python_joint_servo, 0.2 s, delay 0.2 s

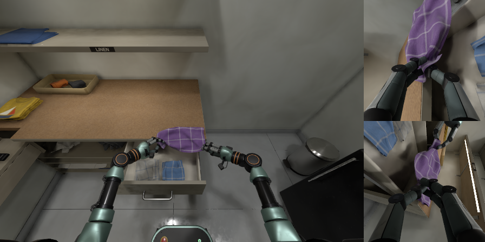R joints -3 12 88 86 -58 -91, 518 -125 820, 51 81 -28, 6 29 95, 0, tips 0 -3 145, 12 0 146, -12 1 147. L joints -3 5 93 67 -47 -51, 555 119 815, 68 -64 -36, -47 0 -88, 0, tips 0 3 145, 12 -2 148, -12 -2 146. Torso joints 705. Base. Head 0 48. Camera 131 0 1465, 67 0 -74, 0 -100 0
right.servo_j([-0.050, 0.216, 1.540, 1.502, -1.012, -1.589])
right.gripper.move(0.000)
right.move_thumb(0.000, -0.003, 0.145)
right.move_index(0.012, 0.000, 0.146)
right.move_middle(-0.012, 0.001, 0.147)
left.servo_j([-0.061, 0.095, 1.619, 1.161, -0.818, -0.887])
left.gripper.move(0.000)
left.move_thumb(0.000, 0.003, 0.145)
left.move_index(0.012, -0.002, 0.148)
left.move_middle(-0.012, -0.002, 0.146)
torso.move(0.705)
base.move(0.000, 0.000, 0.000)
head.move(-0.001, 0.837)

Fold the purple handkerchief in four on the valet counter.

right.servo_j([-0.053, 0.220, 1.532, 1.521, -1.004, -1.598])
right.gripper.move(0.034)
right.move_thumb(0.000, -0.034, 0.147)
right.move_index(0.012, 0.036, 0.148)
right.move_middle(-0.012, 0.036, 0.148)
left.move_thumb(0.000, -0.022, 0.129)
left.move_index(0.012, 0.020, 0.134)
left.move_middle(-0.012, 0.016, 0.136)
